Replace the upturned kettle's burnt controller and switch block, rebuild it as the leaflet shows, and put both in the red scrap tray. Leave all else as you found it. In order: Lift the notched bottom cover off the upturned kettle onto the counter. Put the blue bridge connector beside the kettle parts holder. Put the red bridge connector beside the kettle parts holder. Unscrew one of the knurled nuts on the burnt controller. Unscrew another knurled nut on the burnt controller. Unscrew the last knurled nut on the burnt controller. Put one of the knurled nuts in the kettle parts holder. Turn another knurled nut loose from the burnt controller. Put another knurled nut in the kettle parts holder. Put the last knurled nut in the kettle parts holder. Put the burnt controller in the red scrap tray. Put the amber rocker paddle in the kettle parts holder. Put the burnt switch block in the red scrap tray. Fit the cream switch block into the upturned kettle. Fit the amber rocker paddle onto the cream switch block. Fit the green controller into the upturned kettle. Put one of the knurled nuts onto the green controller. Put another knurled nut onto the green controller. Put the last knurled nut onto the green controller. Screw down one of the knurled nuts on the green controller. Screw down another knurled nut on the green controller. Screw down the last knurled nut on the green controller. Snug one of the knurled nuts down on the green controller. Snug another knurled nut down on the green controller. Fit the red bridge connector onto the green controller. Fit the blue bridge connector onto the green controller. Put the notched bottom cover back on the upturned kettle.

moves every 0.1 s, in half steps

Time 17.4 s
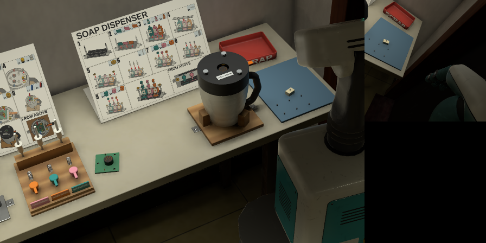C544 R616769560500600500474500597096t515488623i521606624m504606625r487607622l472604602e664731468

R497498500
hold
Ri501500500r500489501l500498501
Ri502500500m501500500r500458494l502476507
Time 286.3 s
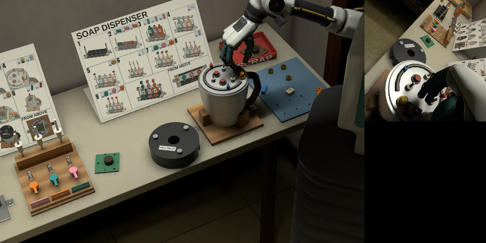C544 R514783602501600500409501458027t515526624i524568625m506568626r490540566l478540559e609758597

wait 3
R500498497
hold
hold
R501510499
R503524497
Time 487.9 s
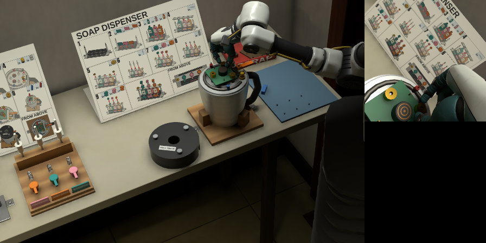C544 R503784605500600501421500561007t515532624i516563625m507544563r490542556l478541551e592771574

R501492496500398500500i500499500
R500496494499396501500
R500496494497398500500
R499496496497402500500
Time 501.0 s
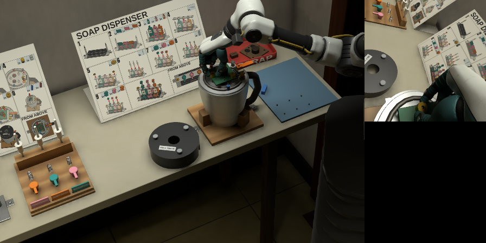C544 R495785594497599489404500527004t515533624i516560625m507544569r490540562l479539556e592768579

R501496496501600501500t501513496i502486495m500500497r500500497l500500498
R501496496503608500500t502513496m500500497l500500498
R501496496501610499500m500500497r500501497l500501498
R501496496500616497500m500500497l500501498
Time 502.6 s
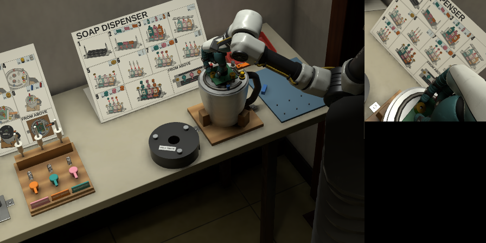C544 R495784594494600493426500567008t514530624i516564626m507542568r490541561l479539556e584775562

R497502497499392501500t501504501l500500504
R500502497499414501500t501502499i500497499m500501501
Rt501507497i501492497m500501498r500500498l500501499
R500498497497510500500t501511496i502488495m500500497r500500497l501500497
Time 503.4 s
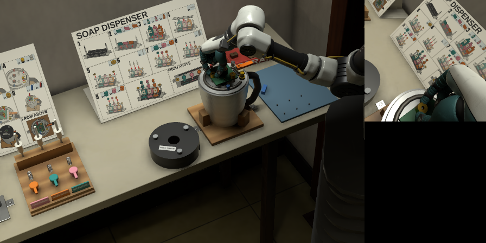C544 R495785594493599491423500564004t513533624i516559625m506544570r491540562l479539556e585775564

R503498497501612499500t503512497m500500497r500500497l500500498
R504498496501622499500
R503498494501628499500m500500497r500500497l500501498
R500498494500628497500t502511496i502488496l500500498
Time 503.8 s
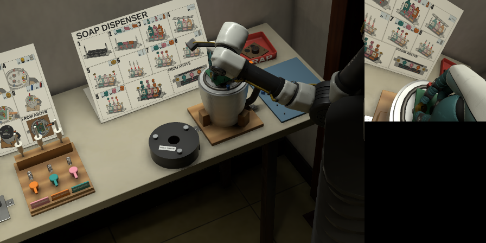C544 R495785594489599499494501600004t514533624i516560625m506544567r491540559l479540554e567775543

R500496494501594499500t501505498i501494498m500500499r500500499l500500499
Rt500499500i500500499m500500502r500500501l500499501
R503494497501478499500t501497501i500502500m500500502
R501492499499420499500t501497500i500503500
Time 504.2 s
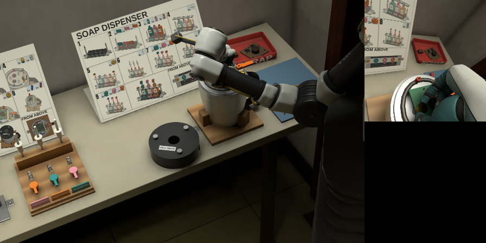C544 R495785594490599503528500596006t514532624i516562625m506544567r491540559l479539553e560772541

R503492500500386500500
R501492501501374501500
R500494500501378501500
R500496500500386500500m500500502r500500502l501500502
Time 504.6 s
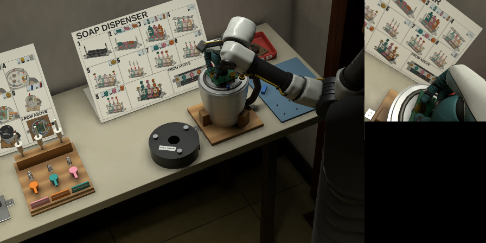C544 R495784594491599495449500586009t514530623i516563625m506544568r491540559l479539554e577777552

R499498499499392501500t501503501i500497500m500500507r499500507l500500506
R497500497499394501500
R499500496499396501500m500500504
R500500497497430500500t500501499
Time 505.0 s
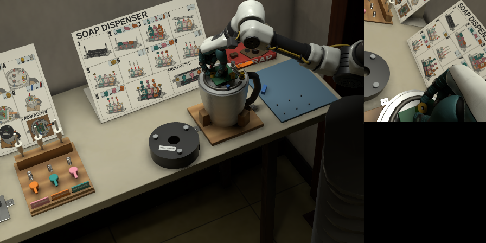C544 R495785594497600491404500528006t515532625i516562625m506544574r490540566l478539560e591769577

R501498499497478500500t500506498i500494498m500500498r500501499l501500499
R500498497499532501500t501511496i502489496m500500497r500500497l501500497
R500498497500576500500t501512496i502488495m500500497
R501498496500600500500t501512496i502488496m500500497r500500497l501500497
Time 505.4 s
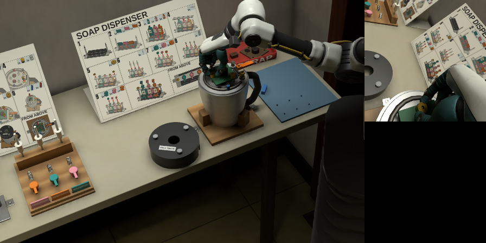C544 R495785594496599490408500539004t515533623i516560624m507544572r490540563l479539557e590771574

R501496496500606500500m500500497r500500497l501501497
R503498497500608500500t503511497m500500497
R501498499501616499500m500500497r500500497l500500498
R501498496500624497500m500500497r500501497l500500498
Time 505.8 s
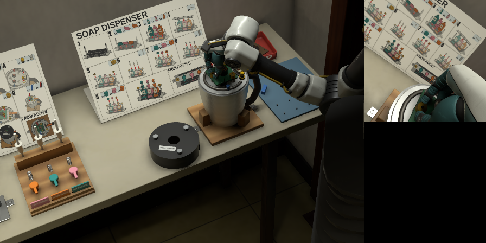C544 R495785594490599494451500587003t515534623i516560625m507544569r490540561l479540555e575777549

R500496494500626497500
R500496494501620499500t501509497i501492497m500500498
R500496494503578497500t500503499i500497499m500500501r500500501
R501494496501520499500t500499500i500501500l500500501
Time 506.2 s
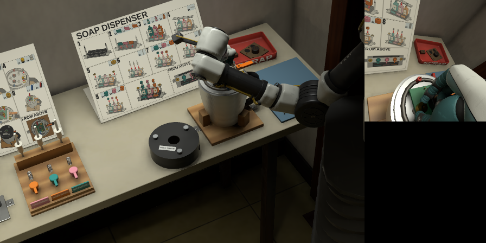C544 R495785593490599503533500594004t514534623i516561625m507544566r490541558l479540553e559771541

R501492499500452500500t501497500i500501500r500499501
R503492500500404500500
R504492501500378500500
R501494501501376501500
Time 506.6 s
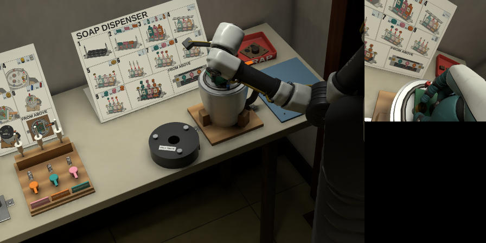C544 R495784594490599497481501598008t515531623i516563625m507544567r490540559l478540554e570776545

R500494500501382501500
R499496499500390500500t500499501i500501501m500500503r500500502l501500502
R497498497499392501500t500502501i500498501m499499507r500501507l501499506
R497502497499394501500i500497501
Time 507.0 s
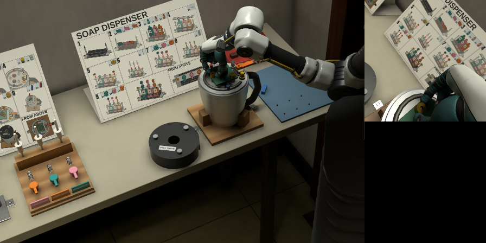C544 R495784594495600492416500554008t515530624i516563626m507544570r490540562l479539556e587774568

R500500497499408501500t500501500i500498499
R500498497499448501500t500505499i500494498m500501500r499500500l500501500
R500498497497498500500t501510497i502489496m500500497r500500497l500500498
R500498497497552500500t501513496i502486495l501500497
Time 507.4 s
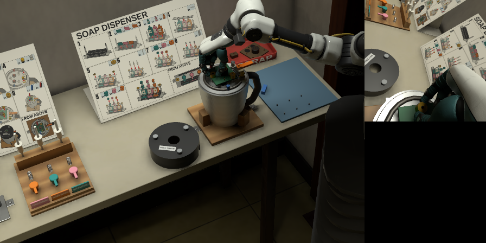C544 R495785594498599490402500519004t515533624i516561625m506544573r490540565l479539559e593767581

R501498496499588501500m500500497r500500497l501500497
R501498496500604500500t502513496i502487496m500500497r500500497
R503496497501608499500m500500497r500500497l500500497
R503498497501612499500m500500497r500500497
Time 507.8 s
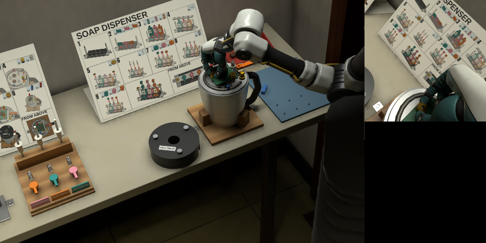C544 R495785594492599492433500575003t514534624i516560625m506544569r490540561l479539556e582776558

R501498496501618499500i502486495m500500497r500500497l500500498
R501498496500626497500t503512496m500500497r500501497l500501498
R500498494500630497500
R500496494501606499500t502507498i501492498m500500499r500500499
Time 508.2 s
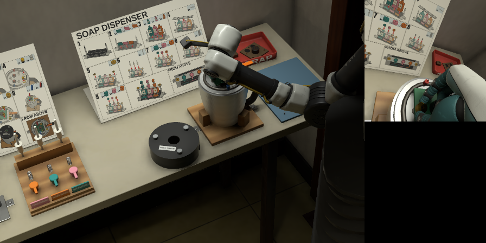C544 R495785594489599500512501599003t514534624i516560625m506544566r490541558l479540553e564774542

Rt500501500i500499500m500500501r500499501l500499501
R501494496t500498500i500502500m500500502
R503494497t500496500i500503500
hold
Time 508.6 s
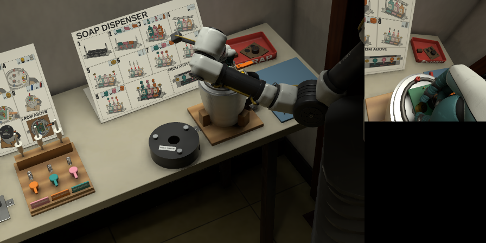C544 R495785593490599503534500594007t514532624i516563626m506544567r491540559l479539554e558771541

Rt500498500
Ri499501500m500500502r500500502l500500502
R501496499500494500500t501499501i499501500r500500503
R501496499500454500500i499501500m500500502r500500503
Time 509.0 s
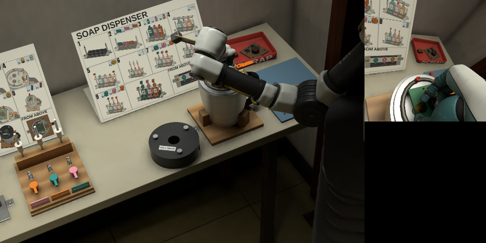C544 R495785593490599503530501595010t514529624i516565626m506544569r491540561l478539555e559771541

R501494501500408500500m500500502l501500502
R504492501501382501500t501499500m500500502r500500502
R503492500501376501500m500500502r500500502
R500494500501380501500m500500502l500500502
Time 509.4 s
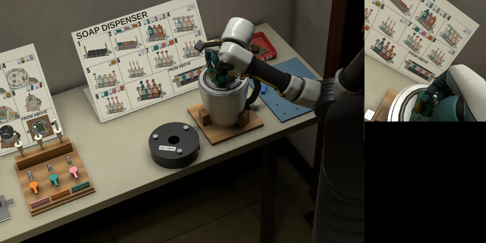C544 R495784594491599495452500588011t515528625i515565626m506544571r491540563l479539557e574777549

R499496499501386501500m500500502r500500502
R497498497499392501500t500505500i500494500m500500503r499500502l500500502
R499500496497394500500m500500502
R500500497499406501500t500505500
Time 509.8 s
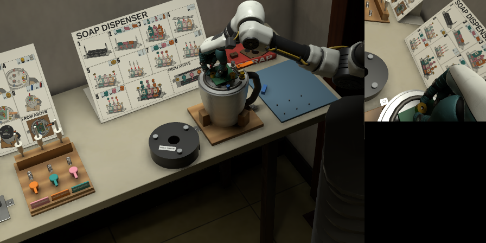C544 R495785594498600491405501532006t515532625i515561626m506543574r490540565l479539559e590771574

R500500497499444501500t500504499i501495498
R500498497499492501500t501508497i502490496m500500497r500501498l500501498
R500498494497546500500t500510497i502487496r500500497l501500497
R501498496499584501500t500512496i502487495m500500497l501500497
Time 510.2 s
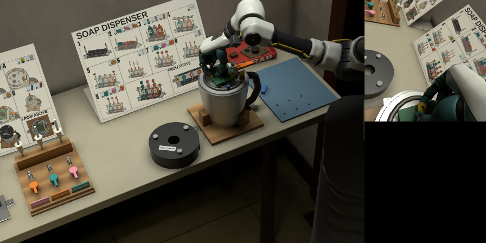C544 R495785594496599490407500536004t514533624i516560625m506544572r490540563l479539557e592769578

R501496496500602500500t501512496i502486495m500500497r500500497l501501498
R501496496500606500500t503512496m500500497r500500497l501500498
R501498496501610499500m500500497l500500498
R501496496501620499500m500500497r500500497l500500498
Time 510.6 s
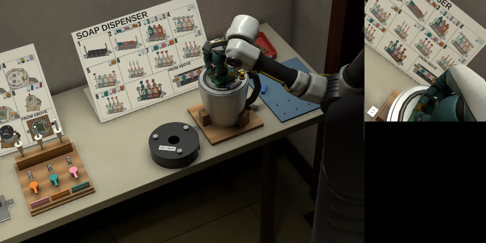C544 R495785594490599495456501590004t514533624i516559625m507544568r490540560l479539555e579777553

R503496494501626499500m500500497l500500498
R500496494501628499500
R500496494501608499500t501507498i501492498l500500499
R500494494501560499500t500501500i500499500m500500501r500500501l500500501
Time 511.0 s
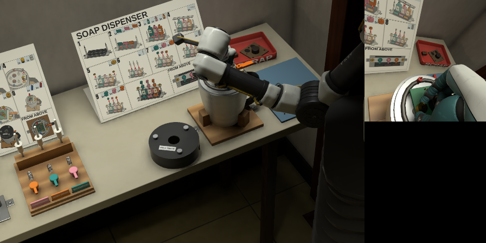C544 R495785594489599503532500595004t514533624i516560625m507544566r490540559l478540553e560772541

R501492496501500499500t500498500i500501500
R501492499500436500500t501496500i500503499
R503492500500394500500m500500501
R504492501500376500500t500498500
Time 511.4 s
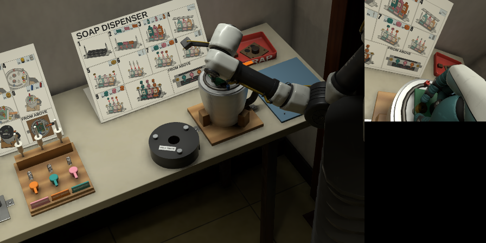C544 R495784593490599498485501599009t514530624i516564625m507544568r490540560l478540554e566775543

R501494501500376500500
R500496500501384501500m500500501r500500501
R499496499500390503500t501504501i500498501m499500507r500500506l501499506
R497498497499394501500
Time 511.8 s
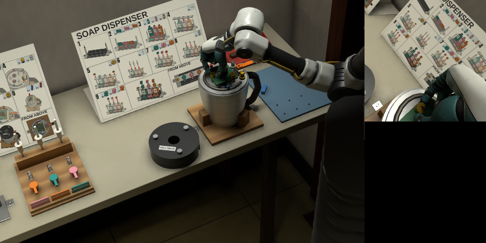C544 R495784594494600492418500557008t514531624i516563625m506543572r490539563l479539557e585775563

R497500497497394500500i500497500
R500502497499418501500t500502499m500500501
R499500499499462501500t501507498i501493498m500500498r500501499l500501499
R500498497499516501500t501512496i502488496m500500497r500500497l501500497
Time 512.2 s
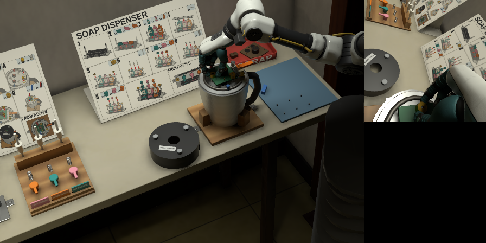C544 R495785594498599490401500517004t515533624i516561625m506544573r490540565l479539559e593766581

R500498497500564500500t501513496i502487496m500500497
R501498496500594500500t501514496i502488496m500500497r500500497l501500497
R501496496500606500500m500500497r500500497l501500497
R501498496500608500500m500500497
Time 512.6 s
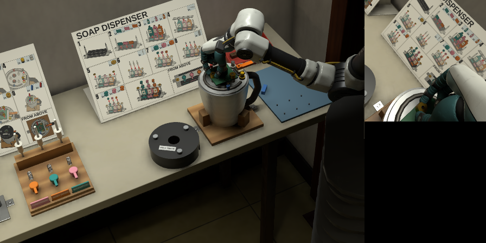C544 R495785593492599492430500572003t513534624i516560625m506544570r490540561l480539555e585775563

R501498499500614500500t503513496i501487496m500500497r500500497l500500498
R503498497500622497500
R501498496500628497500t504513496m500500497r500501497l500500498
R500498494500628497500t503512496i502489496
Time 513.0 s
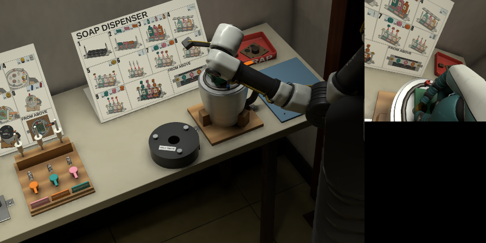C544 R495785594489599498496501600003t515534624i516560625m506544567r490540559l479539554e567775543

R500496494503592497500t501505498i501495498m500500499r500500499
R501494496503538497500t500499500i500501500m500500502r500499502l500500501
R501494499501470499500t500497500i500502500m500500502
R503492500500416500500t500496500i499503500r500500501
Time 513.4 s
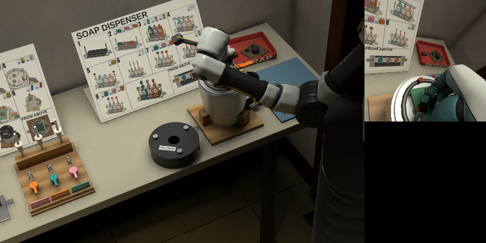C544 R495785593490599502519500598007t514532624i516563625m506544568r491539560l479539554e560772541

R504492501500384500500
R503492500500374500500
R500494500501378501500t501498500i500501500m500500502r500500502l500500502
R497496500500386503500m500499504
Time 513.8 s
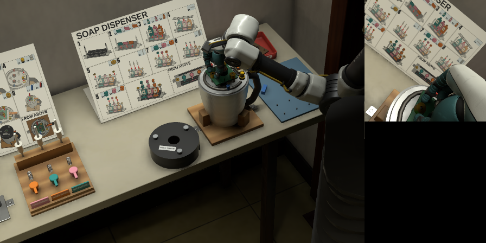C544 R495784594492600494439500579010t514529624i515564625m506544569r491540560l479539555e578777553

R499498499499392501500t501504500i501496500m500499506r499500506l500500505
R497500497497394500500i500496500m500500505
R499500496497400500500i500496500
R500500497499436501500t500499500i499500500
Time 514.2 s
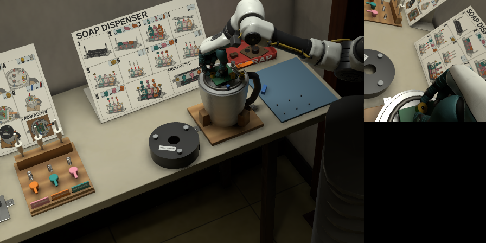C544 R495785594499600490402501520006t515532624i515562626m506544574r490540565l478539559e591768578

R501498499499482501500t500504499i501495498m500500499r500501500
R500498497499536501500t501509497i502489496m500500497r500501498l501501498
R500498497500578500500t500508498i501491497r500500497
R501498496500600500500t501508498i501492498m500500497r500500497l501501497
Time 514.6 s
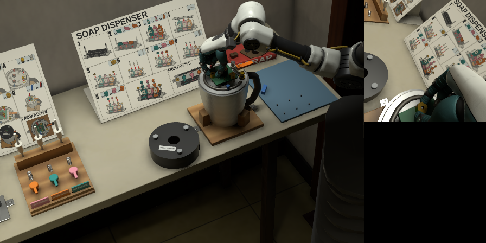C544 R495785594495599491413500548004t514533624i516560625m506544572r490540563l479540557e590771573

R501496496500606500500t502510497i501491497m500500497r500500497
R503496497500610500500t503511497i502489497m500500497r500500497l500500498
R501498496501618499500i502488496m500500497r500500497l500500498
R501498496500624497500t502512497i502487496m500500497l500500498
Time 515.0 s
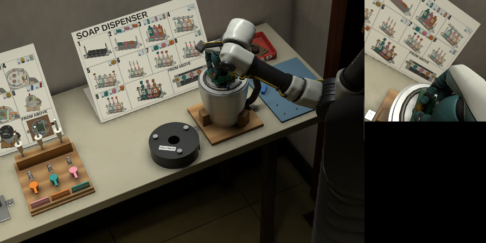C544 R495785594489599496472501596004t515534624i516560625m507544568r490540560l479540555e575777549

R500496494500628497500m500500497r500501497l500501498
R500496494501618499500t501508497i501491497r500500498l500500499
R500496494503572497500t501502499i501497499m500500501r500500501l500500501
R500494497501512499500t500498500i500501500m500500502
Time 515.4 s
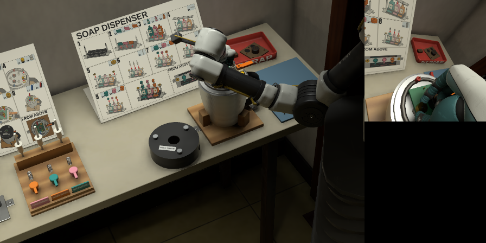C544 R495785593490599504534500594004t514533623i516561625m507544567r490540559l478540554e559771541

R501492499500446500500t501497500i500502500
R503492500500400500500
R504492501500380500500
R501494501501376501500
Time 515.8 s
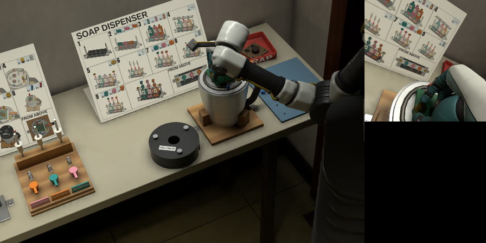C544 R495784594490599496468501595008t515531623i516563625m507544568r490540560l478540555e570776545

R500494500501380501500
R499496499500390500500t500500501i500499500m500499506r500500506l501499505
R497498497499394501500t500502501i500497500
R497502497499396501500t500503501
